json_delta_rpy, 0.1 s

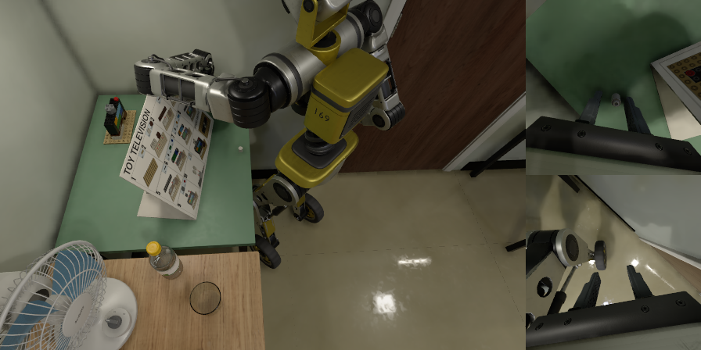R 85 -271 575, 0 0 -100, 18 -98 0, 48. L 439 66 779, 0 0 -100, -6 100 0, 41. Base. Camera -291 560 1677, 33 -39 -86, -72 -69 4

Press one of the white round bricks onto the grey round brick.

{}
